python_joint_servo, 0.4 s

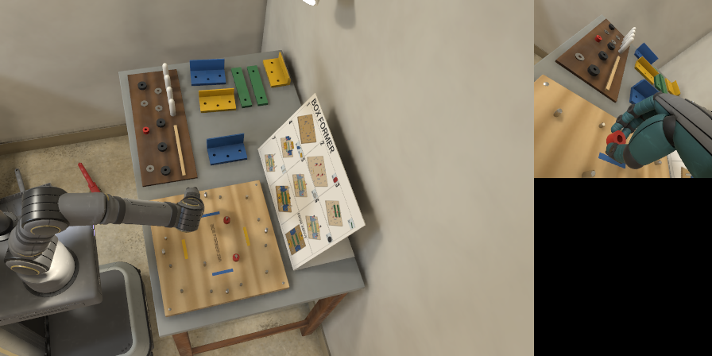R joints 19 16 15 106 40 56 -99, 465 66 95, 0 1 -100, 32 95 1, 12, tips 13 27 104, 20 51 105, 6 53 105. Torso joints 432. Base. Camera 406 -526 1375, 20 44 -88, 96 -26 9
arm.servo_j([0.332, 0.280, 0.256, 1.852, 0.701, 0.976, -1.731])
arm.gripper.move(0.012)
arm.move_thumb(0.013, 0.027, 0.104)
arm.move_index(0.020, 0.051, 0.105)
arm.move_middle(0.006, 0.053, 0.105)
torso.move(0.432)
base.move(0.000, 0.000, 0.000)

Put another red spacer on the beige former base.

arm.servo_j([0.518, 0.340, 0.124, 1.786, 0.711, 1.041, -1.811])
arm.gripper.move(0.000)
arm.move_thumb(0.014, 0.038, 0.100)
arm.move_index(0.019, 0.046, 0.103)
arm.move_middle(0.005, 0.046, 0.102)
base.move(0.000, 0.000, -0.001)
